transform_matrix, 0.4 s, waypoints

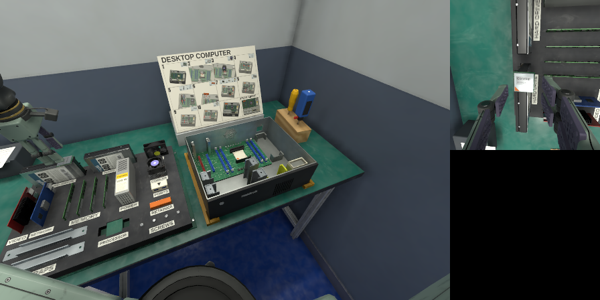R 786 321 131, 13 -1 -99, -99 0 -13, 50. Base. Camera 232 -30 513, 67 -26 -69, -36 -93 0
matrix: 0.001 -0.992 0.129 0.786 -1.000 -0.002 -0.010 0.321 0.010 -0.129 -0.992 0.131; gripper: 0.050
base: 0.000 0.000 0.000

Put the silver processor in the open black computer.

matrix: 0.010 -1.000 0.004 0.794 -1.000 -0.010 -0.001 0.321 0.001 -0.004 -1.000 0.113
